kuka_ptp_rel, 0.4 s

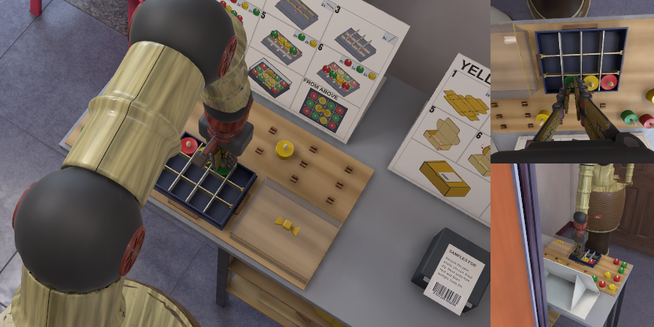R joints 11 31 51 83 0 14 9, 515 -89 52, 1 0 -100, 34 94 0, 9. Torso joints 410. Camera 2 -177 1347, 37 3 -93, 20 -98 5

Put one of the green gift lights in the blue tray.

PTP_REL {A1 0.00, A2 0.02, A3 -0.02, A4 -0.01, A5 -0.02, A6 0.05, A7 0.02}
GRIP(23.9)
